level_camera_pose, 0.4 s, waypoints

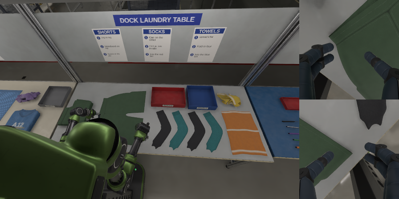R -113 1120 379, 9 99 -11, 63 -14 -76, 58, tips 0 -38 146, 12 37 147, -12 37 147. L -561 1113 528, -3 100 -3, 76 4 65, 57, tips 0 38 146, 12 -37 147, -12 -37 147. Base. Camera 1248, -4 83 55, 100 5 0
R472780345509599489563486424058t500500500i500500500m500500500 L360778382497600497576504565057t500500500i500500500m500500500 B500500500

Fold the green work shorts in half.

R458781340500600500527500404058t500500501 L353781380500600500542500591058
